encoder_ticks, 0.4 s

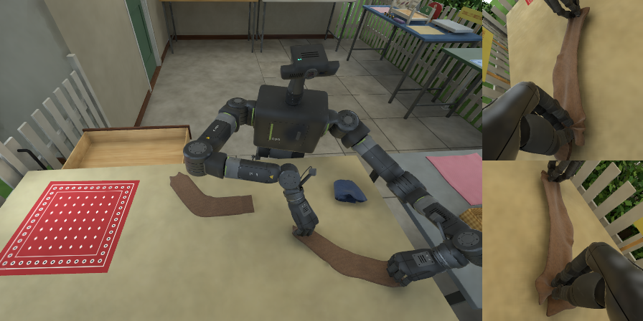R joints 105 16 -91 107 64 -64 53, 471 96 158, 0 0 -100, 70 71 0, 0, tips 15 41 126, 23 53 126, 4 52 126, -13 47 122, -27 49 109. L joints 70 48 -24 68 89 -103 -68, 564 382 157, 3 1 -100, -20 98 0, 0, tips 15 -39 124, 22 -53 126, 4 -51 126, -12 -47 122, -28 -49 110. Torso joints 153. Base. Camera 889 -67 902, -68 -11 -72, -18 98 2
3243,2231,1013,3267,2775,1319,2648,0,15,41,126,23,53,126,4,52,126,-13,47,122,-27,49,109,2840,2593,1775,2823,3057,876,1271,0,15,-39,124,22,-53,126,4,-51,126,-12,-47,122,-28,-49,110,153,0,0,2048

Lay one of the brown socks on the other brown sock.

3290,2351,1038,3346,2843,1299,2621,0,17,68,115,20,37,120,4,44,122,-13,48,122,-28,49,109,2873,2539,1761,2921,3047,884,1375,0,18,-60,116,20,-41,121,5,-43,123,-12,-47,122,-28,-50,110,153,0,0,2048
